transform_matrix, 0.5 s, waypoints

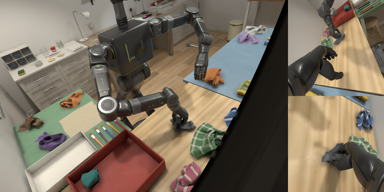R 414 -71 846, -18 -29 -94, 50 80 -34, 2, tips 16 38 123, 21 55 125, 4 55 125, -13 50 122, -27 53 109. L 347 245 968, 3 -7 -100, -37 92 -7, 62, tips 15 -8 124, 21 -85 125, 4 -85 125, -13 -86 122, -28 -88 110. Base. Camera 843 -561 1619, -63 44 -64, 68 72 -17
right matrix: -0.848 0.499 -0.180 0.414 0.530 0.797 -0.289 -0.071 -0.001 -0.341 -0.940 0.846; gripper: 0.002; thumb: 0.016 0.038 0.123; index: 0.021 0.055 0.125; middle: 0.004 0.055 0.125; ring: -0.013 0.050 0.122; little: -0.027 0.053 0.109
left matrix: -0.927 -0.374 0.025 0.347 -0.375 0.925 -0.067 0.245 0.002 -0.072 -0.997 0.968; gripper: 0.062; thumb: 0.015 -0.008 0.124; index: 0.021 -0.085 0.125; middle: 0.004 -0.085 0.125; ring: -0.013 -0.086 0.122; little: -0.028 -0.088 0.110
base: 0.000 0.000 0.000

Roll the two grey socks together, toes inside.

right matrix: -0.837 0.437 -0.329 0.419 0.547 0.665 -0.509 -0.062 -0.004 -0.606 -0.796 0.849; gripper: 0.000; thumb: 0.016 0.049 0.120; index: 0.020 0.049 0.123; middle: 0.004 0.052 0.124; little: -0.027 0.052 0.109
left matrix: -0.927 -0.374 0.026 0.347 -0.375 0.925 -0.067 0.245 0.001 -0.072 -0.997 0.968
